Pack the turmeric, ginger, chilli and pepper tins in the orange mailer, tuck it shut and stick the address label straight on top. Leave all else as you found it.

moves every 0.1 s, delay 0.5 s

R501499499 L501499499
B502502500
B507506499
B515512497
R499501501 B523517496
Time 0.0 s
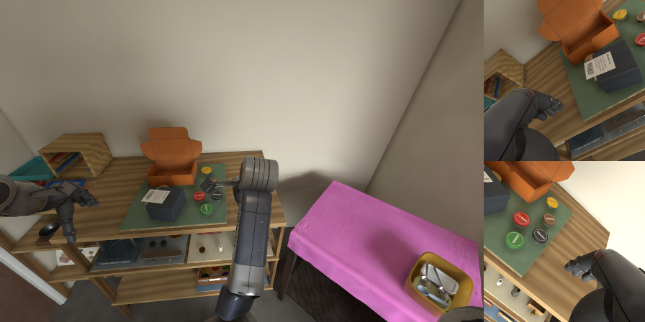C534 R496610353500600500480500598096t515488623i521606624m504606625r487607622l472604602e492611274 L393601332500600500520500402096t515512623i521394624m504394625r487393622l472396602e381601250

B530523495
B536528493
B541532492
B545535492
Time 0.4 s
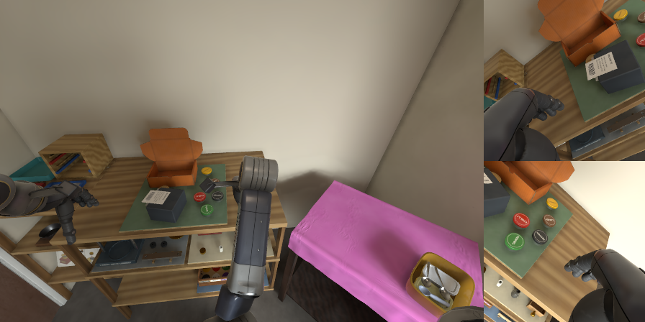C534 R495609353500600500480500598096t515488623i521606624m504606625r487607622l472604602e491611275 L393601332500600500520500402096t515512623i521394624m504394625r487393622l472396602e381601251

B548537492
B551539491
B553541490
B554541490
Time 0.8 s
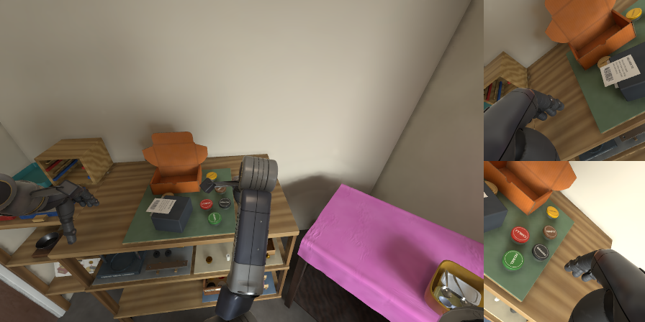C534 R495610353500600500480500598096t515488623i521606624m504606625r487607622l472604602e494611272 L393601332500600500520500402096t515512623i521394624m504394625r487393622l472396602e383601249

B553540490
B551539491
B548538491
B544535492
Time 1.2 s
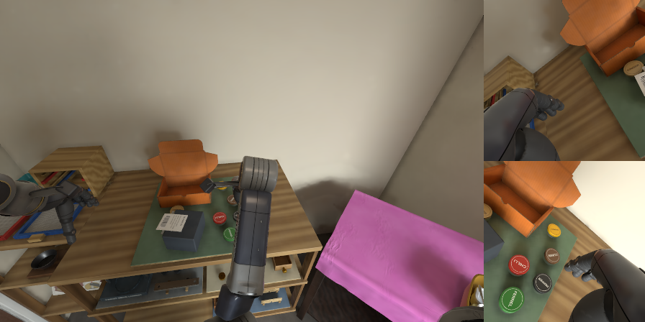C534 R495610353500600500480500598096t515488623i521606624m504606625r487607622l472604602e492611274 L393601332500600500520500402096t515512623i521394624m504394625r487393622l472396602e381601251

B539531493
B534526494
B528521495
B521516496
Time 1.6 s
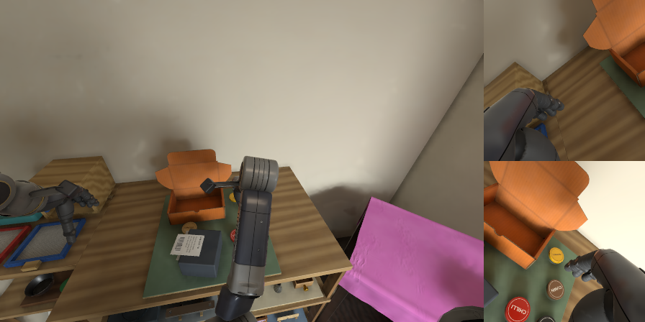C534 R496610352500600500480500598096t515488623i521606624m504606625r487607622l472604602e495611271 L394601332500600500520500402096t515512623i521394624m504394625r487393622l472396602e384601247

B514511497
B507506499
hold
hold
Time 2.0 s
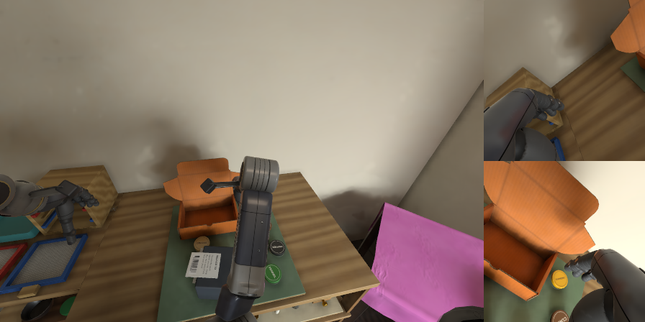C534 R496610352500600500480500598096t515488623i521606624m504606625r487607622l472604602e495611272 L394601331500600500520500402096t515512623i521394624m504394625r487393622l472396602e384601248

L502499499
hold
hold
hold
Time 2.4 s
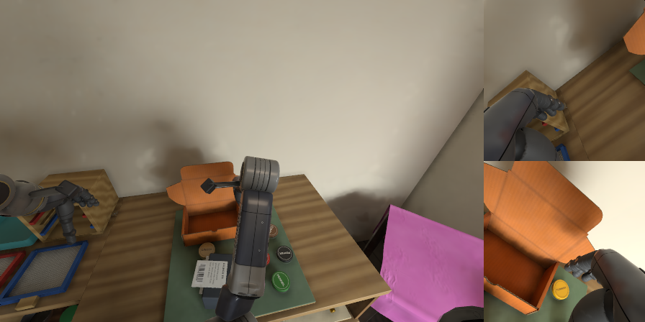C534 R496610352500600500480500598096t515488623i521606624m504606625r487607622l472604602e493611273 L394601331500600500520500402096t515512623i521394624m504394625r487393622l472396602e382601250

hold
hold
hold
Rr500497501
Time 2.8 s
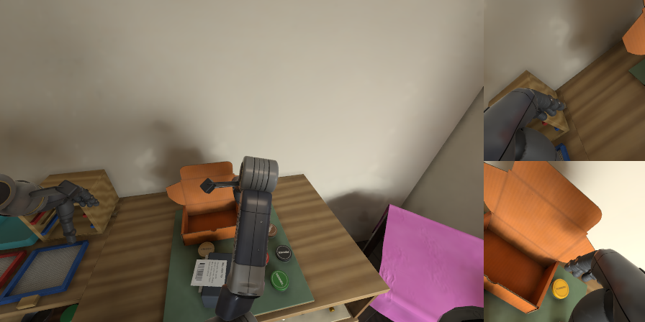C534 R495610353500600500480500598096t515488623i521606624m504606625r487607622l472604602e492611274 L393601332500600500520500402096t515512623i521394624m504394625r487393622l472396602e381601251

Ri501500500m501500500r500476499l501488505
Ri502500500m502500500r501442481l505457504
Ri502500500r502441455l507438480
Rr503463450l505451456
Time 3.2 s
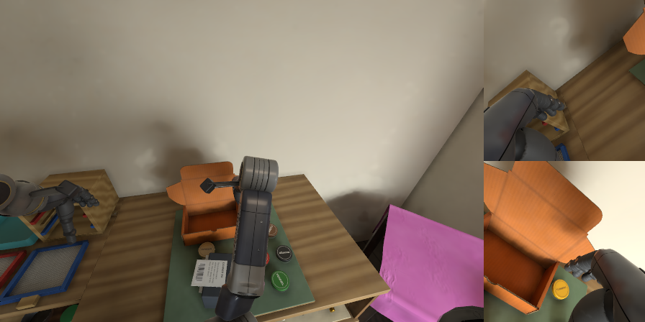C534 R496610353500600500480500598096t515488623i521606624m504606625r487607622l472604602e492611274 L393601332500600500520500402096t515512623i521394624m504394625r487393622l472396602e381601251

Rl503479458
Rr501499489
Rl500501492
Rr500500498l500501497
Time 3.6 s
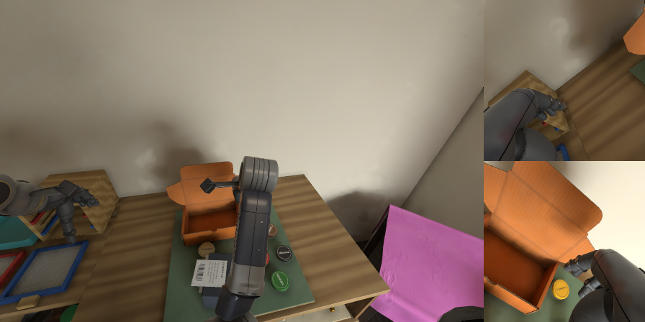C534 R496610353500600500480500598096t515488623i523605624m505606625r488561613l475574609e492611274 L393601332500600500520500402096t515512623i521394624m504394625r487393622l472396602e381601250

R502499500r500501496l500500497
R503497502502500500500
R503494504503500500500r500500498e505503505
R505492506504500500500e508505509
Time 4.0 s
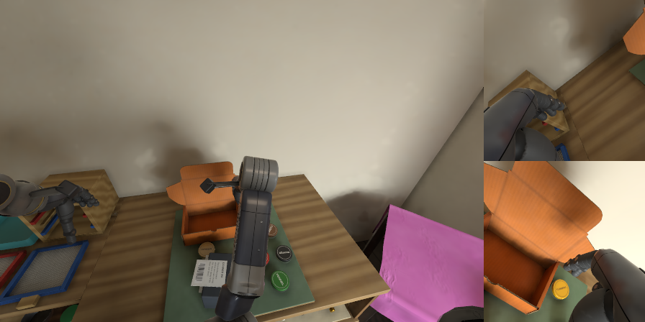C534 R496610353500600500480500598096t515488623i523606624m506606625r490540570l479538564e492611274 L393601332500600500520500402096t515512623i521394624m504394625r487393622l472396602e381601251

R506490508506500500500e509505510
R507488510507500500500e511506511
R507486510508500499500e514507513
R507485510509499499500e517508514
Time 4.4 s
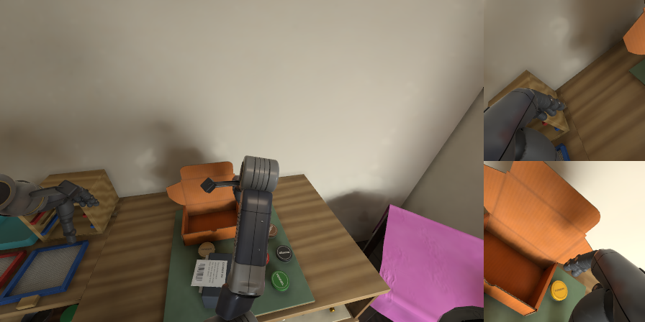C534 R496609354500600502480498598096t515488623i523606624m506606625r490540566l479539560e493611274 L393601332500600500520500402096t515512623i521394624m504394625r487393622l472396602e381601251

R507485510509499499500e519508514
R507486510509498498500e521509515
R505488509509497497500e524510514
R504490508509496497500e527510514
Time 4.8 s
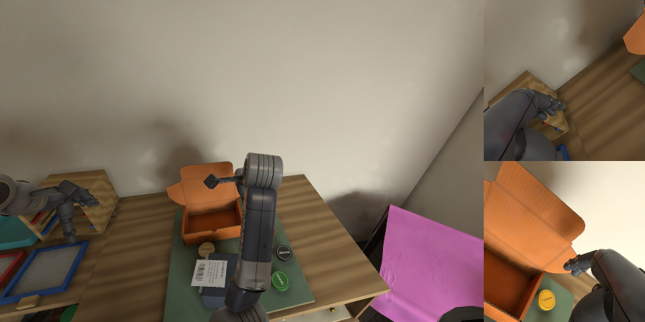C534 R498605357500600509480491598096t515488623i523606624m506606625r490540566l479539559e497614278 L393601332500600500520500402096t515512623i521394624m504394625r487393622l472396602e381601251

R503492506508495497500e529511512
R501497503507495497500e531511511
R500501501506494497500e533511508
R500506499504493496500e534510506
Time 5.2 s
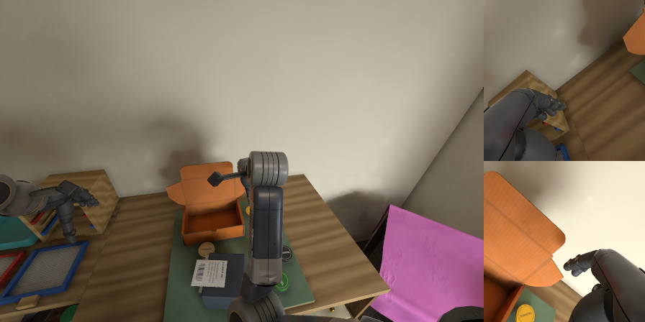C534 R500598363503597523478479595096t515488623i523606624m506606625r490540566l479539559e505617285 L393601332500600500520500402096t515512623i521394624m504394625r487393622l472396602e381601250

R500510497503492495500e535510504
R502514495502493495500e537509502
R506516495501494494500e537508500
R511516495501494493500e536506499
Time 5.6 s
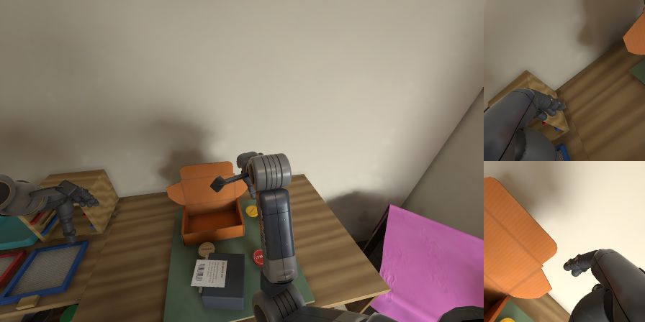C534 R501595367506593536469468589096t515488623i523606624m506606625r490540566l479539559e517622290 L393601332500600500520500402096t515512623i521394624m504394625r487393622l472396602e381601250

R515515496501495493500e536505498
R519515496501497493500e535504496
R522515496501498492500e534503494
R523515495501498492500e532502492
